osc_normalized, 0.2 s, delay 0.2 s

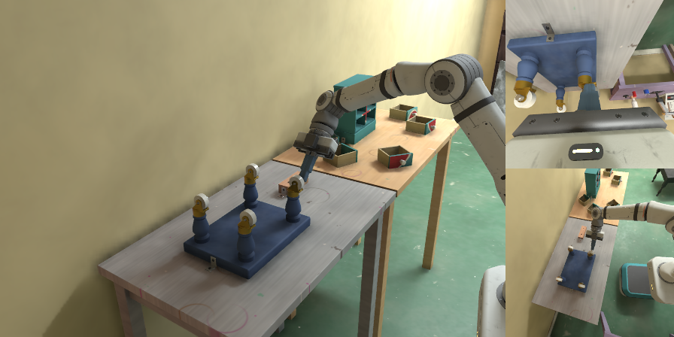R 650 -100 154, 13 67 -73, -98 19 0, 0. Camera 255 981 710, 41 -81 -42, -90 -44 -4

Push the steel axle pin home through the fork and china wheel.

[-0.001, -0.010, 0.002, 0.000, 0.000, 0.000, 1.00]
